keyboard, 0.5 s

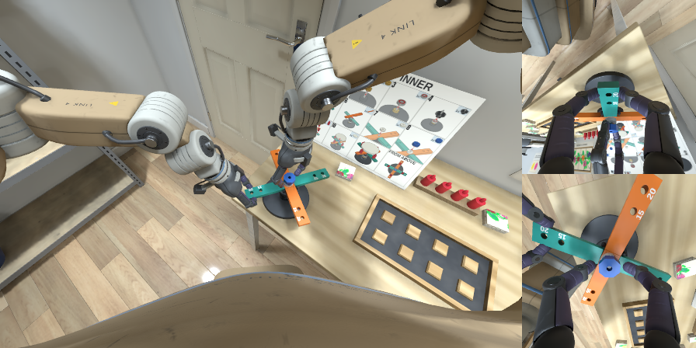R 78 468 286, 0 100 0, 79 0 61, 41, tips 0 -29 146, 0 29 146. L -28 495 253, 41 90 12, -30 0 96, 24, tips 0 20 145, 0 -20 146. Base. Camera 588, 0 84 54, 100 0 0

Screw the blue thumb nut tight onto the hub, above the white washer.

R> w1 q40 L> x15
